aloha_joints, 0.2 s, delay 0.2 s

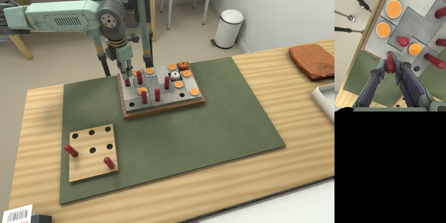R joints 53 110 -58 135 -53 96 -47, 481 106 132, 0 0 -100, 69 72 0, 19. Torso joints 617. Base. Camera 1011 282 701, -53 0 -85, -4 100 3
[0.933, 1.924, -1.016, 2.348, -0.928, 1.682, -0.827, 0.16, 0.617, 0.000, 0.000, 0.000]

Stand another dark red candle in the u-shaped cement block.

[0.933, 1.916, -1.035, 2.364, -0.947, 1.669, -0.823, 0.13, 0.617, 0.000, 0.000, 0.000]
